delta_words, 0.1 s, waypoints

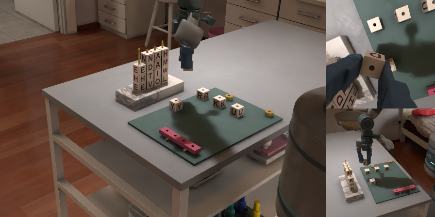R 83 535 1292, -1 100 0, 8 0 -100, 29. Base. Camera 679, 1 47 88, 100 -2 0

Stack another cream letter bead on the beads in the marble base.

R left 32 up 37 away 6 ccw 9 close 4 B500501500
